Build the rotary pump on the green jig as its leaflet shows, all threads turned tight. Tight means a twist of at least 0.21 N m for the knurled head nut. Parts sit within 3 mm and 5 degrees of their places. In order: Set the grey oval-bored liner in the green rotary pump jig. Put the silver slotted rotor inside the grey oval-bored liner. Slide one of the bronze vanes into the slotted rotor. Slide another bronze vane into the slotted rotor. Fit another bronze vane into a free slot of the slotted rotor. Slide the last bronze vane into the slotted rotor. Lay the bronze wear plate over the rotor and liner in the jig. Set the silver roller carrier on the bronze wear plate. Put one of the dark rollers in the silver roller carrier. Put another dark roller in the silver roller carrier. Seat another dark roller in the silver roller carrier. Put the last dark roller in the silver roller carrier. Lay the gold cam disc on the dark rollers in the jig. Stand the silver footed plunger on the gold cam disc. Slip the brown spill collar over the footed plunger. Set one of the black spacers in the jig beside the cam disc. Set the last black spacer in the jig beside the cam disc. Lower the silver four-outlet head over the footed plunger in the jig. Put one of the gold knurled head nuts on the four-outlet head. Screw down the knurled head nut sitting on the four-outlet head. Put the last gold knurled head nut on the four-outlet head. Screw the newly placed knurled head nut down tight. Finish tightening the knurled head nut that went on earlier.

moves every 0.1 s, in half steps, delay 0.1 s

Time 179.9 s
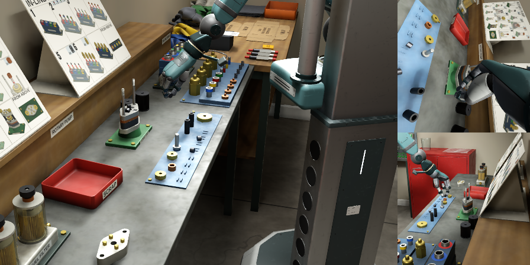C525 R482635604479592532424505435004t515533624i516560625m507544568e569517621

B508499507
B517499521
R501500502 B530500533
B541501542
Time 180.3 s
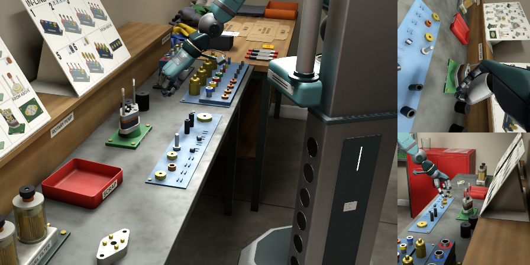C525 R480635606477592532426505432004t515533624i516560625m507544568e567517625

B549501550
B556502557
R500500500 B562503563
B566503568
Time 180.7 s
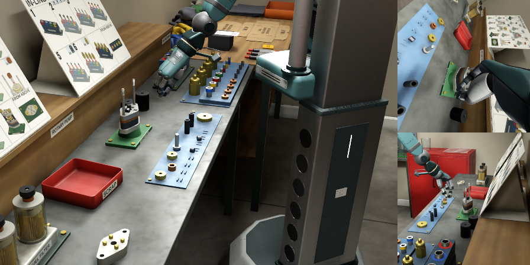C525 R477635606474592528436505424004t515533624i516560625m507544568e560517637

R499500498 B569504570
B569504571
B568504569
B564503565
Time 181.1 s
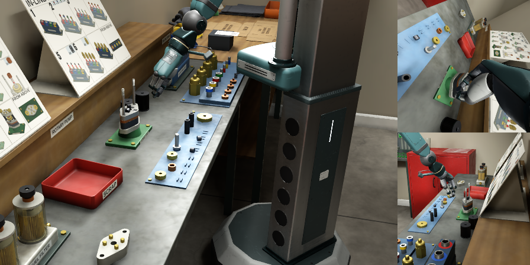C525 R471635604468592521455505411004t515533624i516560625m507544568e547517651

B559503560
B552503554
B543502545
R500498500 B533501533
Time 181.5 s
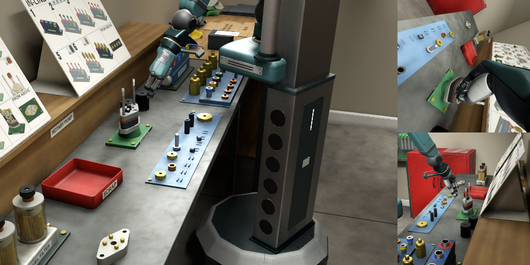C525 R467635602465592515471505405004t515533624i516560625m507544568e533517662

B523501522
B512501512
R502500499
hold
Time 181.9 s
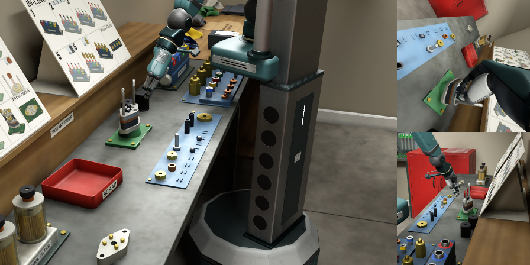C525 R466635602464592514476505403004t515533624i516560625m507544568e527517666

R501500502
hold
hold
hold
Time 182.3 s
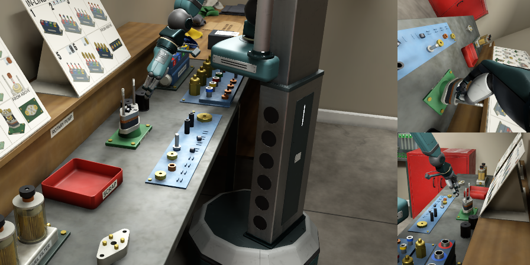C525 R466635602464592514476505403004t515533624i516560625m507544568e527517666

R490506493 B500500500
R477512484498502501500
R466520474
R463520471497502503500
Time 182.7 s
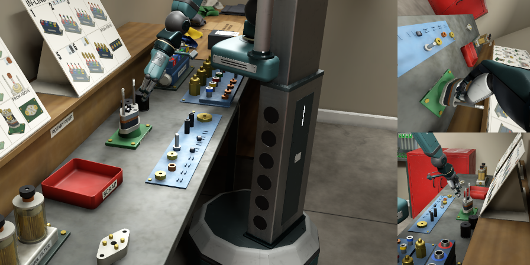C525 R463636600464592514475505403004t515533624i516560625m507544568e525518664

R468518474
R476512482
R487506491
R495502497498500501500
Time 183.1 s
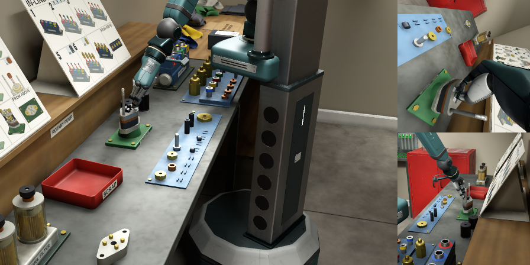C525 R456640595463592513474503403004t515533624i516560625m507544568e520523660

Rt499503499
hold
R501500502500500500500
R500504500504498499500
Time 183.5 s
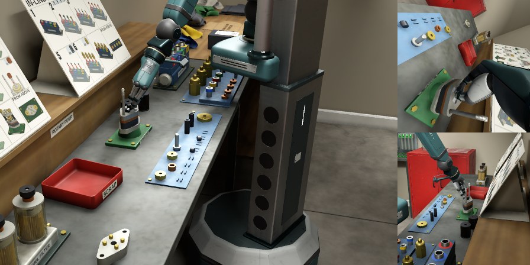C525 R456640594463592512474503403004t514533624i516560625m507544568e520524659

R500508500506498498500
R500508500503498497500
R500506500
hold
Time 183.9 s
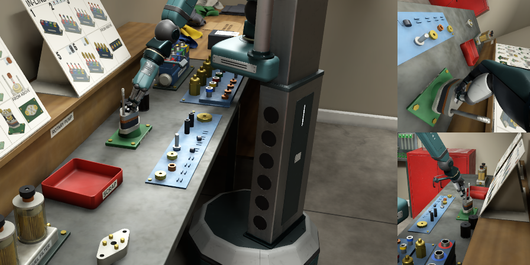C525 R456642594464592515475506403004t514533624i516560625m507544568e519524659

R500500500500500500500
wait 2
Rt500502500i500499500
Rt501500500i500499500
Rt500498500i500502500
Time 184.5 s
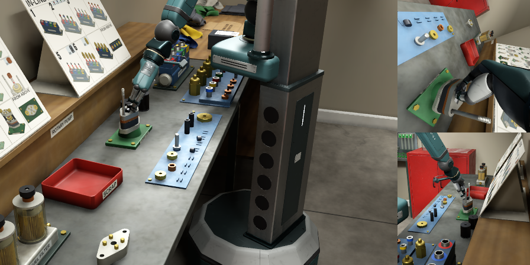C525 R456642594464592515475506403005t514532624i515561625m507544568e519525659

hold
hold
Rt500499500m500500502
R502492499i499501500
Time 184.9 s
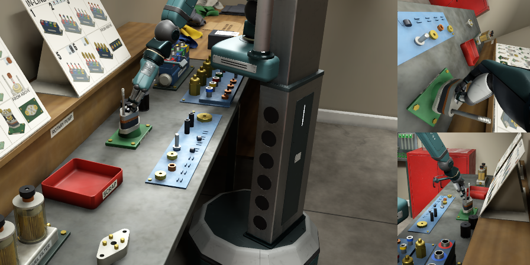C525 R456642594464592515475506403007t514531624i516562625m507544568e519525659

R502480499i500502500m500501503
R506468507m500500502
R518462518i500501500m500500502
R529472529t501497500i500503500m499500502
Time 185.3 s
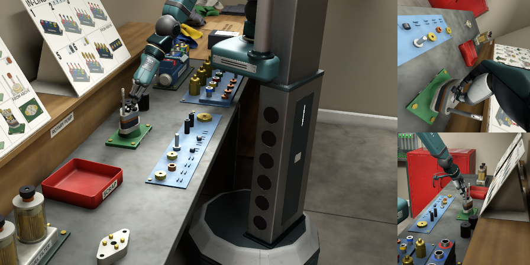C525 R457637595464592514475505403009t514530624i516564625m507544571e521523660

R535486536m499500502
R532498532m500500502
R524502526
R515502516m500500501
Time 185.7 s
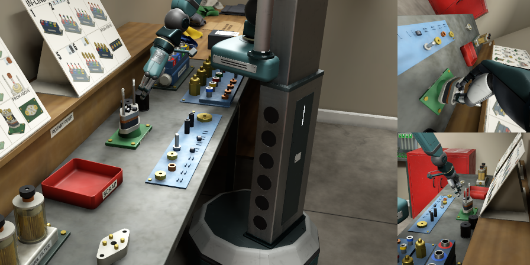C525 R464634602464592514475505403013t515527624i516567625m506544574e526517666

hold
hold
R500500500
hold
B498500499
